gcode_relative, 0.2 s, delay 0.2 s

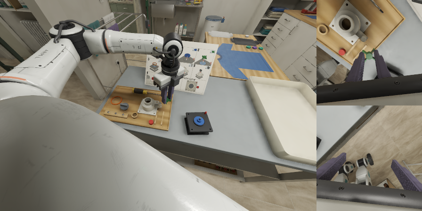R 321 -320 266, 0 0 -100, -50 -86 0, 128. L 458 191 118, 0 0 -100, 95 -33 -1, 27. Base. Head 32 52. Camera 134 40 527, 52 32 -79, 53 -85 0

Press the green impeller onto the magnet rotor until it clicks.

T2 G91 G1 X1.9 Y-52.8 Z-0.6 A0.0 B0.0 C1.8 S0.0
